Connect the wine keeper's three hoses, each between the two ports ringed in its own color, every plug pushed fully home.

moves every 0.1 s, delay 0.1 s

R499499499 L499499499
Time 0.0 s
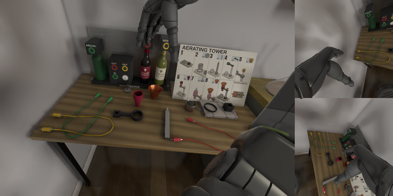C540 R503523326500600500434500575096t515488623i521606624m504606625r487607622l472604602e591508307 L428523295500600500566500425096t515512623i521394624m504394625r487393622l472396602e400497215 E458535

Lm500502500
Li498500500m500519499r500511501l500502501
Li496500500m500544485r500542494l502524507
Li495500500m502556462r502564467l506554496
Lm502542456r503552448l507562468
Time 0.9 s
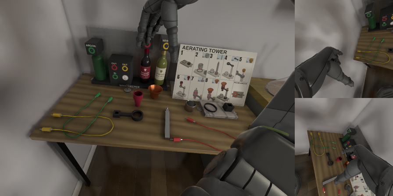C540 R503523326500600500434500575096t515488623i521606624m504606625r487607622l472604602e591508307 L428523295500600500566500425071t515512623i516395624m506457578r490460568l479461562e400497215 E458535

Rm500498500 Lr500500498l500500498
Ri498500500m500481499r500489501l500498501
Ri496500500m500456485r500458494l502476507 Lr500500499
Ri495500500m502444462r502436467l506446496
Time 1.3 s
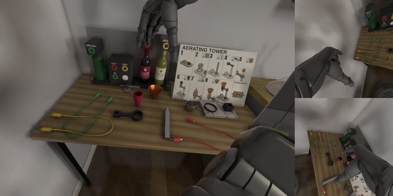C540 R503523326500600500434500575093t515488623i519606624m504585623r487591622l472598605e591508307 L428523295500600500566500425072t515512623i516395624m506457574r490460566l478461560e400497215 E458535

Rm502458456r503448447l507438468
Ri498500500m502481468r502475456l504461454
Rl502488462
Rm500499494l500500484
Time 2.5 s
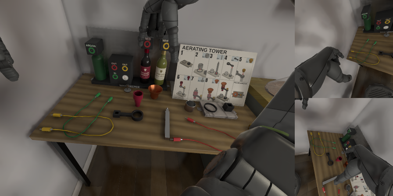C540 R503523326500600500434500575072t515488623i516605624m506544574r490540566l479539560e591509307 L440529304518598502570488429039t515491624i516417625m506457574r490460566l478461560e403500224 E458535

L539525525498492480500t500488500i500512500
L539526523498492481500t500490500i500511500
L539527521497492481500t500492500i500504500e510515528
L539528519495493481500t500498500i500503500e511516527
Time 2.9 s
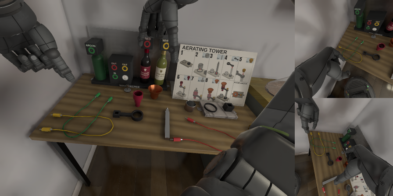C540 R503523326500600500434500575072t515488623i516605624m506544574r490540566l479539560e591508307 L456538313542591501571468438020t515478624i516429625m506457574r490460566l478461560e407505235 E458535

L539529517494493481500t500498500i499502500
L539530514493493481500t500498499i500504499
L538529511493493481500t501490498i501511498m500500498r500499498l501499498
L537529508492494482500t500498500i500502500m500499500r500499500l501500500
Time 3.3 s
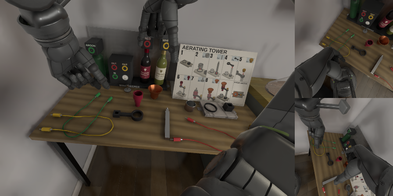C540 R503523326500600500434500575072t515488623i516605624m506544574r490540566l479539560e590508307 L473549319563578498566445448014t515474624i516433624m506457574r490460566l478461559e410513245 E458535

L537530506491494482500t500494499i500506499m500500499r500500498l500500498e510516518
R499500501500500501500t500506501i499495501 L537530504490495482500t499504501i499494501m500500502r500500501l500500501e511515517
R498501504499500502500t500511501i499489501 L537529502490495482500m500500501e508520516
R495505511498499506500t500511501i500488501 L537528500490496482500
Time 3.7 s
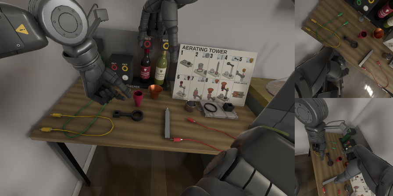C540 R503523327499600500434499575063t515493624i515600625m506544574r490540566l479539560e591509308 L488560321580560494554425461014t515473624i515433625m506457574r490460565l479461559e414520252 E458535

R492508520497498509500t500513500i500487500 L536527498489496483500
R490513528497498513500t500513500i500487500 L535526495488496483500
R489518534496498516500t500513500i500487500 L535525493488497484500
R488523535495498519500t500513500i500487500 L535523491488497484500
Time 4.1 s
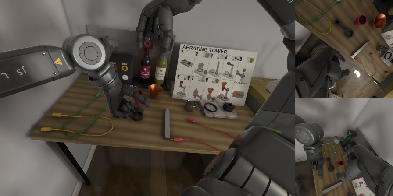C540 R499528336484599495433493574039t515509624i515583625m506544574r490540566l479539560e593519313 L502570320591540491537410476017t515475624i515431625m506456574r490460566l479461560e416532258 E458535

R488527534494499519500t500512500i500488500 L535522489488498484500
R489530529493499519500t500510500i500490500 L534519487487498483500
R489532523493499519500t500508500i500495500 L532517485487499483500
R489533516492499519500t500502500i500497500 L532515484487499483500
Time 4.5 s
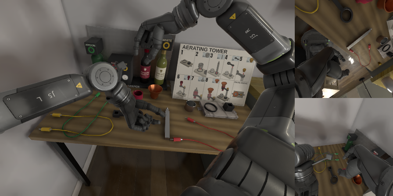C540 R494539348460590486435482574021t515522624i515571625m506543574r490540566l479539560e596538319 L515577315598517489516402494017t515475624i515431625m506456574r490460566l479461560e418546261 E458535

R489533511492499518500t500503500 L532514483488499484500
R489531504491499517500t500502499i500496499r500500499 L531511482488499484500
R488529498491499517500t501508498i501490498m500500498r500500497l500500498 L530509480487499484500
R488526492490499517500t500502500i500498500m500501500r500500499l501500500 L527506482488500485500
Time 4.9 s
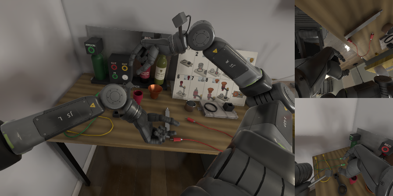C540 R489551351440576475438476575015t515526624i516567624m506543574r490540565l478539559e597558319 L528581309599494489495401511017t515475624i515431625m506456574r490460566l479461560e420560263 E458535

R488523487489498517500t500505499i500496499m500500499r500500499l500500499e501547490 L523504483490500486500
R488519482489498516500t499496501i499505501m500500502r500500502l500500501 L517502487493500490500
R488515478489498516500m500500501r500500501 L512500490495500493500
R490510476489498514500 L506499494497500496500
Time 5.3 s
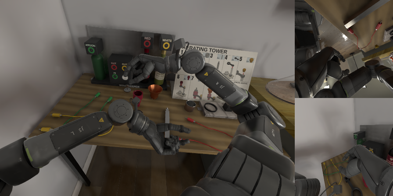C540 R484559345426557464442474577015t515526624i515568625m506543574r490540566l478539559e597574315 L535582304597478491481404522017t515475624i515431625m506456574r490460566l479461560e423570262 E458535

R492506478490497513500
R494502483493498509500
R495501488495498506500
R497499492497499503500
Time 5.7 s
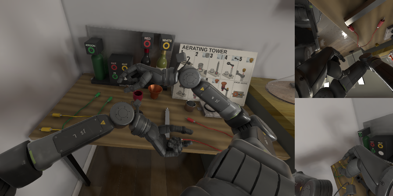C540 R481560338420542457444474578017t515524624i515569625m506544574r490540566l478539559e596584312 L535582304597476491479405523017t515475624i515431625m506456574r490460566l479461560e423571262 E458535

R499499496
hold
L500499499
hold
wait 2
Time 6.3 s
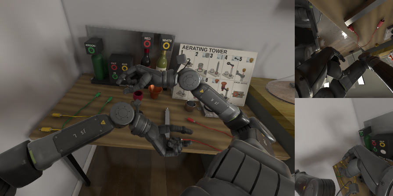C540 R481560337420541456443475579017t515524624i515569625m506544574r490540566l478539559e596585311 L535582304597476491479405523017t515475624i515431625m506456574r490460566l479461560e423571262 E458535

R499498498 L500499498
L499498497
hold
R499498498
L500499499
hold
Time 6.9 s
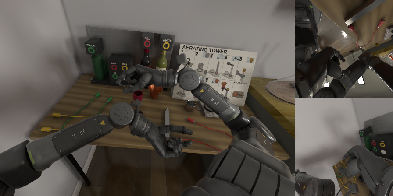C540 R481560337420541456443475579017t515524624i515569625m506544574r490540566l478539559e596584311 L535582304597476491479405523017t515475624i515431625m506456574r490460566l479461560e423571262 E458535

R500498499 L500498499
R500492498501500501500e494506498 L500493499e505497498
R500482498e489505497 L500484498e508494495
R500473497e487498498 L501475498501500501500e511489493
R500472498e489490499 L501472498e511487493
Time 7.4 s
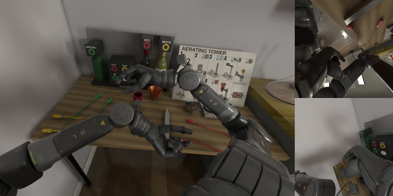C539 R479559338420540456444474578017t515524624i515569625m506544574r490540566l478539559e591589313 L534582305597476491479405523017t515475624i515431625m506456574r490460566l479461560e423573262 E458535

R500474498e491487499 L500472499500500500500e511486493
R499478500e492487497 L499477500e510487493
R498486500e493491496 L498485500e510493493
R498495501e495498497 L499494499500500499500
